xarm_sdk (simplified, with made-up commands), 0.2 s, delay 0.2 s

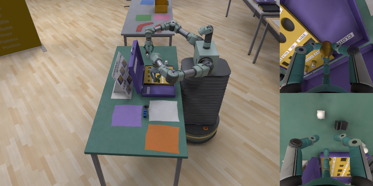R 567 -336 117, -1 1 -100, -87 50 1, 46, tips 0 -31 146, 27 15 147, -27 15 147. L 488 160 113, 0 0 -100, 18 98 0, 32, tips 0 24 147, 21 -12 146, -21 -12 146. Base. Camera 485 1786 1354, 7 -75 -66, -100 -7 -4
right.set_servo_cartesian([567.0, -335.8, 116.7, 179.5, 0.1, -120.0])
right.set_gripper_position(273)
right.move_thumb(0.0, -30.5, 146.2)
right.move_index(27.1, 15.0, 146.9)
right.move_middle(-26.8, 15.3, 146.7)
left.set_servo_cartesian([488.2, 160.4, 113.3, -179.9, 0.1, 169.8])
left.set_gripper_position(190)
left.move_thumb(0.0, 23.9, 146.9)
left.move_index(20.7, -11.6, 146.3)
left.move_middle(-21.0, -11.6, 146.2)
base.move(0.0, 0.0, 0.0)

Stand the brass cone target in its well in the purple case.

right.set_servo_cartesian([584.3, -398.7, 102.4, 179.7, -0.1, -120.0])
right.move_thumb(0.0, -31.1, 146.2)
right.move_index(27.6, 15.1, 146.8)
right.move_middle(-26.9, 15.4, 146.7)
left.set_servo_cartesian([487.4, 66.4, 115.2, -179.7, 0.2, 161.9])
left.set_gripper_position(103)
left.move_thumb(0.0, 5.8, 139.0)
left.move_index(1.5, 0.9, 135.4)
left.move_middle(-1.9, 0.9, 135.3)
base.move(0.1, -0.1, 0.0)
